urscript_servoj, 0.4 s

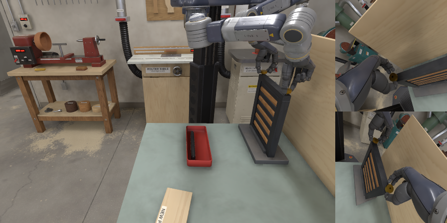R joints 26 87 -79 45 117 -94 -87, 572 -149 315, 0 0 -100, -31 95 0, 30, tips 15 24 124, 24 69 125, 6 69 126, -10 40 66, -21 39 59. L joints -18 110 -112 81 104 -108 163, 381 -38 316, 0 0 -100, -30 -95 0, 31, tips 15 -24 124, 24 -69 125, 6 -69 125, -10 -40 66, -21 -39 59. Torso joints 690. Base. Camera 973 -790 578, -80 37 -47, 44 90 -3
servoj([0.4621, 1.5204, -1.3844, 0.7871, 2.0498, -1.6476, -1.5154]) # right
rq_move(175) # right
set_thumb([0.015, 0.024, 0.124]) # right
set_index([0.024, 0.069, 0.125]) # right
set_middle([0.006, 0.069, 0.126]) # right
set_ring([-0.010, 0.040, 0.066]) # right
set_little([-0.021, 0.039, 0.059]) # right
servoj([-0.3110, 1.9224, -1.9626, 1.4117, 1.8184, -1.8899, 2.8532]) # left
rq_move(173) # left
set_thumb([0.015, -0.024, 0.124]) # left
set_index([0.024, -0.069, 0.125]) # left
set_middle([0.006, -0.069, 0.125]) # left
set_ring([-0.010, -0.040, 0.066]) # left
set_little([-0.021, -0.039, 0.059]) # left
set_torso([0.690])
set_base([0.000, 0.000, 0.0000])

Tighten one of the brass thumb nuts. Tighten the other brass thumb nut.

servoj([0.4650, 1.5202, -1.3800, 0.7923, 2.0490, -1.6432, -1.5163]) # right
rq_move(201) # right
set_thumb([0.015, 0.025, 0.125]) # right
set_index([0.024, 0.061, 0.125]) # right
set_middle([0.006, 0.059, 0.126]) # right
servoj([-0.3082, 1.9219, -1.9629, 1.4139, 1.8171, -1.8881, 2.8528]) # left
rq_move(195) # left
set_index([0.024, -0.061, 0.125]) # left
set_middle([0.006, -0.061, 0.125]) # left
set_base([0.000, 0.000, 0.0001])
